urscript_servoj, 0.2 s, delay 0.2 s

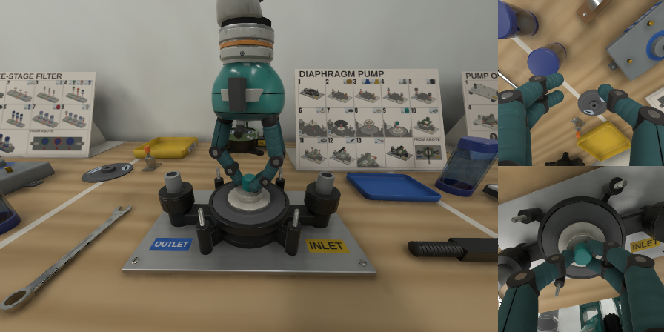R joints 107 35 -90 98 -81 75 7, 421 1 91, 1 -1 -100, -25 -97 0, 12, tips 0 -15 145, 12 14 147, -12 13 147. L joints 105 92 -93 85 -72 88 58, 459 474 206, 0 -1 -100, 72 70 0, 40, tips 0 29 145, 12 -28 147, -12 -28 147. Torso joints 477. Base. Head 0 25. Camera 200 0 213, 91 0 -42, 0 -100 0
servoj([1.8599, 0.6187, -1.5708, 1.7058, -1.4139, 1.3068, 0.1181]) # right
rq_move(231) # right
set_thumb([0.000, -0.015, 0.145]) # right
set_index([0.012, 0.014, 0.147]) # right
set_middle([-0.012, 0.013, 0.147]) # right
servoj([1.8287, 1.6049, -1.6253, 1.4858, -1.2516, 1.5377, 1.0036]) # left
rq_move(174) # left
set_thumb([0.000, 0.029, 0.145]) # left
set_index([0.012, -0.028, 0.147]) # left
set_middle([-0.012, -0.028, 0.147]) # left
set_torso([0.477])
set_base([0.000, 0.000, 0.0000])
set_head([-0.0004, 0.4380])

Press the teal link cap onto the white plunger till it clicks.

servoj([1.8507, 0.6127, -1.5765, 1.7014, -1.4235, 1.2993, 0.1187]) # right
rq_move(255) # right
set_thumb([0.000, 0.006, 0.135]) # right
set_index([0.012, -0.003, 0.140]) # right
set_middle([-0.012, -0.002, 0.141]) # right
servoj([1.8288, 1.6036, -1.6252, 1.4833, -1.2514, 1.5380, 1.0027]) # left
rq_move(175) # left
set_thumb([0.000, 0.028, 0.145]) # left
set_base([0.000, 0.000, -0.0003])
set_head([0.0016, 0.4372])
